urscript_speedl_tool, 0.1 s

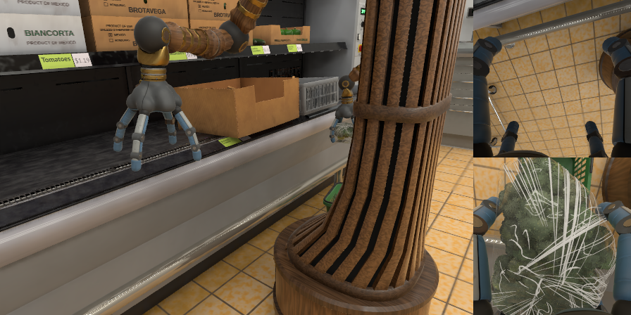R 584 485 1677, 9 99 -5, -98 8 -20, 172, tips 0 -105 179, 97 2 180, 4 86 182, -97 -3 180. L -217 253 801, -8 100 0, 20 1 98, 195, tips 0 110 179, 110 0 179, 0 -110 179, -110 0 179. Camera 1052, -1 33 94, 100 3 0

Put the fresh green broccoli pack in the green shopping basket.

speedl(in_tool([0.042, -0.025, 0.229, 0.00, 0.00, 0.00]), a=5) # right
rq_move(49) # right
set_thumb([0.000, 0.000, 0.000]) # right
set_index([0.000, 0.000, 0.000]) # right
set_middle([0.011, 0.009, 0.000]) # right
set_ring([0.000, 0.000, 0.000]) # right
speedl(in_tool([0.000, 0.000, 0.000, 0.00, 0.00, 0.00]), a=5) # left
rq_move(0) # left
set_thumb([0.000, 0.000, 0.000]) # left
set_index([0.000, 0.000, 0.000]) # left
set_middle([0.000, 0.000, 0.000]) # left
set_ring([0.000, 0.000, 0.000]) # left
